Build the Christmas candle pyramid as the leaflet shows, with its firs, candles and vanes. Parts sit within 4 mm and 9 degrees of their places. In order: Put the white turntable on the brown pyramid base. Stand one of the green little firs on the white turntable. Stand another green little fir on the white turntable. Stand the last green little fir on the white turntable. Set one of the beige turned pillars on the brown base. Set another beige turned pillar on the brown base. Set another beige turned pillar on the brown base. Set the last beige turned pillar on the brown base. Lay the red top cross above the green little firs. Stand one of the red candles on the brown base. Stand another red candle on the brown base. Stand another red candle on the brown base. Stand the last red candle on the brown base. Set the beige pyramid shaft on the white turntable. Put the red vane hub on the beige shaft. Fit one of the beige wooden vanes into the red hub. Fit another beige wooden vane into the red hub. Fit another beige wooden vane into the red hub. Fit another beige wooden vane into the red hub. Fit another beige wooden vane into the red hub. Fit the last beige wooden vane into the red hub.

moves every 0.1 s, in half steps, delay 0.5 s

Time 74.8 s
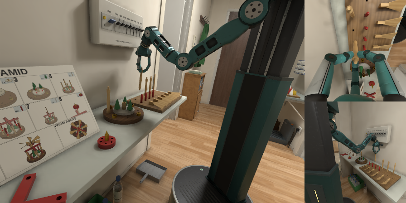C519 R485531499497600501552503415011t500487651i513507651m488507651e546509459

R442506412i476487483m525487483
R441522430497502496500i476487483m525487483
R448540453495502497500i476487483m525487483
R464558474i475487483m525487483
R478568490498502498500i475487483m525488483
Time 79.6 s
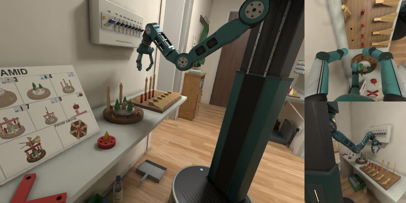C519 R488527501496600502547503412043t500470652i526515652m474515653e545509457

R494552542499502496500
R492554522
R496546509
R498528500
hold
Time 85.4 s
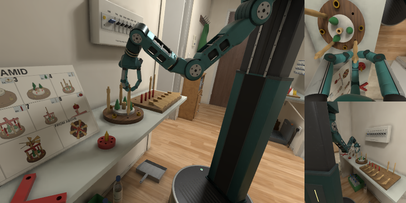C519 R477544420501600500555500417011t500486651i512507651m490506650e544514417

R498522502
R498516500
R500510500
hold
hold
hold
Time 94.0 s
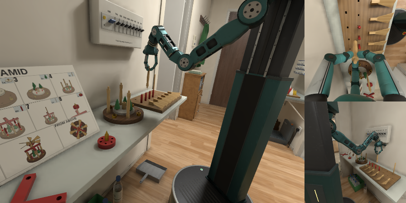C519 R497528507499600500551501414011t500486651i512507651m488507651e550510464

R483498393498488498500i477485483
R483502393498488500500i477485483
R484510397500490500500i477485483
R485526403500490500500i477485483
R487542415500490500500i477485483
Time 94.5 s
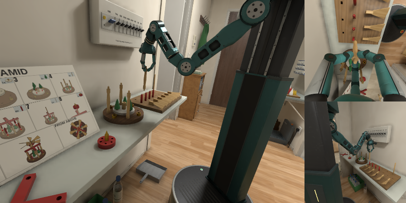C519 R493527480500600500559500419011t500486651i512507651m488507651e548514450

R492558440i477485483
R496566468498496500500i477485483
R498560488i477485483
R500544498i477485483
R500522500i477485483
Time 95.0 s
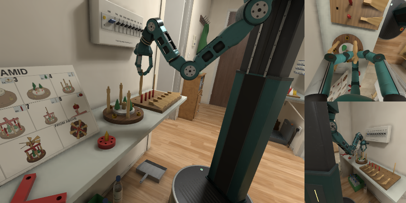C519 R488530453499600500567500426011t500486651i512507651m488507651e547517436

Ri477485483
Ri477485483
Ri477485483
Ri477484483
Ri477484483
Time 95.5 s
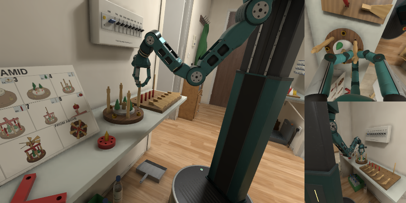C519 R487544447500600499569500427011t500486651i512507651m488507651e554523431

R498498502i477484483
Ri477484483
Ri477484483
Ri477484483
Ri477484483
Ri477484483
R502506500i477484483m523486484
R502518502i477484483m523486484
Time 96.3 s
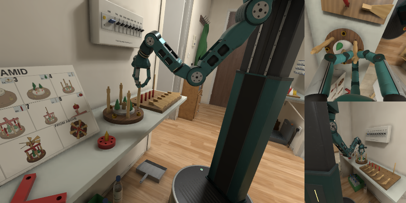C519 R487544447499600499569500427011t500486651i512507651m488507651e554523431

R502524502i477484483m523486484
R502520502i477484483m523486484
R502514500i477484483m523486484
Ri477484483m523486484
Ri478484483m523486484
Ri478484483m522486484
Ri478484483m522486484
R500502500t500510495i488491493m512493493
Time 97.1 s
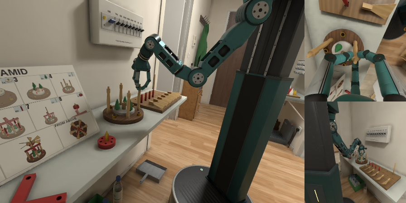C519 R487548448500600499569500427011t500486651i512507651m488507651e556524431

R500508500t500499500i499500500m501500500
R500512500i501500500m499500500
Rt500499500i501501500m499501500
Rt500499499i501501499m499501499
Rt500498500i502501500m498501500
Rt500490500i508505500m491505500
Rt500484501i513508501m487508501
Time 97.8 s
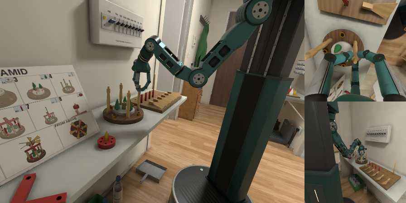C519 R487550448499600499569500427013t500485651i513507651m488507651e557525431

R500488500t500481501i517510501m483510501
R500468500t500483501i516509501m484509501
R503450493
R507438484
R512446469
R519470453502502498500
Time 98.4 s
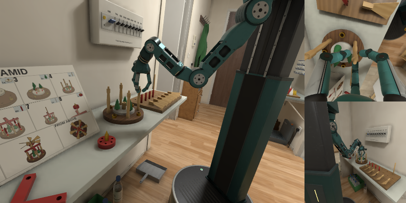C519 R487550448499600499569500427032t500475652i520512652m480512652e557525431

R528500435502504498500
R534522424
R532534426500504500500
R528532444
R517522464
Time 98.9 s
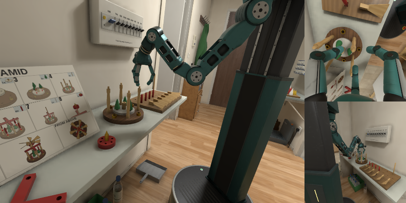C519 R489538444499600499569500427067t500458653i536521653m464521653e553522430

hold
hold
hold
R500500500
B500500503
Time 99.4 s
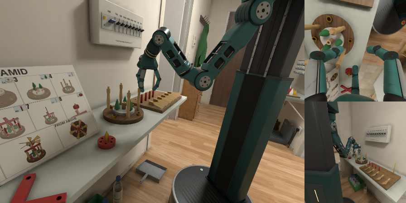C519 R496543427499600501566501425067t500458653i536521653m464521653e560526422

B500500514
B500500529
R500500498 B500500545
R501500496 B500500557
B500500567
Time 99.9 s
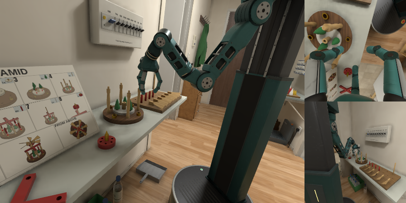C519 R497544426500600500566500425067t500458653i536521653m464521653e561527421

B500500573
B500500575
R500500500 B500500573
B500500568
B500500559
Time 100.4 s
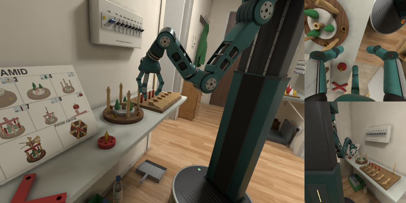C519 R499544411500600500575500434067t500458653i536521653m464521653e563527414

B500500547
B500500533
B500500518
R497500503 B503500505
B513500498
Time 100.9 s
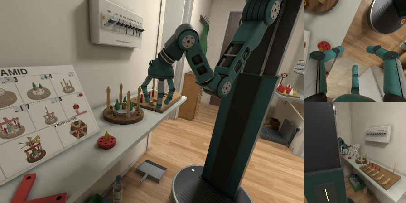C519 R510544380500600500589500455067t500458653i536521653m464521653e571527400

B526500497
B539500497
B550500497
B558500496
B563500496
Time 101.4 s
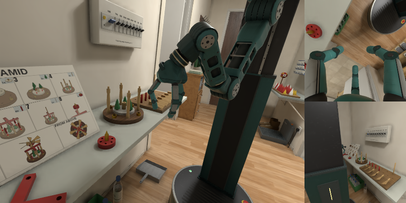C519 R516544369499600500594500465067t500458653i536521653m464521653e574527394

B566500496
B565500496
B562500496
B555500496
B547500497
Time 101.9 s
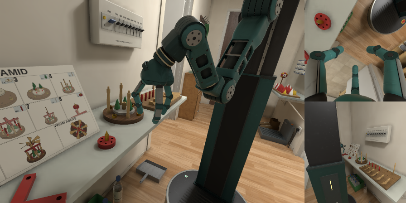C519 R502544353500600500593500464067t500458653i536521653m464521653e561527379

R503498505500502500500 B536500498
R505496505 B523500498
B510500499
hold
hold
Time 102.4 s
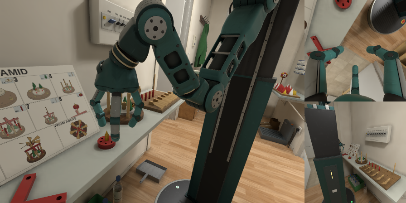C519 R480545330500600500593500463067t500458653i536521653m464521653e539527355

hold
hold
hold
R475506491500492500500
R453512483500482500500
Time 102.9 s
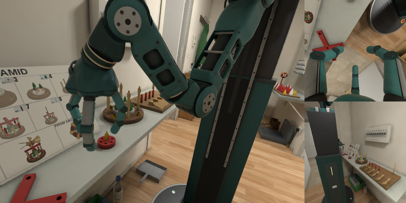C519 R472545322500600501592500461067t500458653i536521653m464521653e531526347

R426520474500472500500
R409528467500466500500
R400532463500464500500
R400538463498464501500
R409550467498466501500
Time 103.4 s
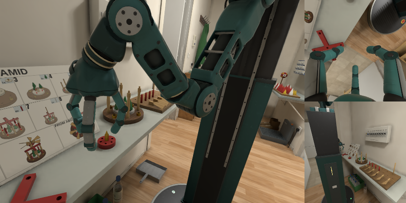C519 R471545322500600500593500463067t500458653i536521653m464521653e531526346

R421564472497470503500
R442582478499478504500
R464590486499486504500
R483580493
R492558498
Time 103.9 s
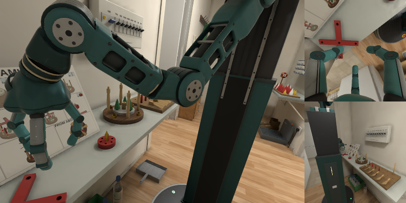C519 R448552314501600501600499492067t500458653i536521653m464521653e518518343

R498530499
hold
hold
hold
hold
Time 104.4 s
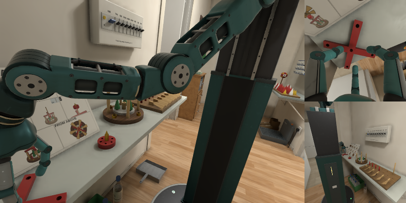C519 R435572309501600501600499509067t500458653i536521653m464521653e510510342

hold
hold
R501500498
hold
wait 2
R501516504t500506500i495497500m505497500
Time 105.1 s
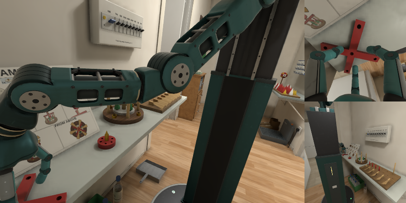C519 R435576309500600500600500509067t500458653i536521653m464521653e510510342

R500530506498498499500
R501536504t500506500
R499532502t500506500i495497500m505497500
R502520501t500506500i495497500m505497500
Rt500506500
R500504500t500506500i496497500m505497500
Rt500501500i496497500m505497500
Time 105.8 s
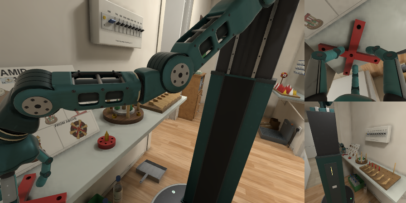C519 R435579309500600500600500509060t500462653i533519653m467519653e510510342

R500504500i496497500m501500500
Ri496497500
Ri496497500
Ri496497500
Ri496497500
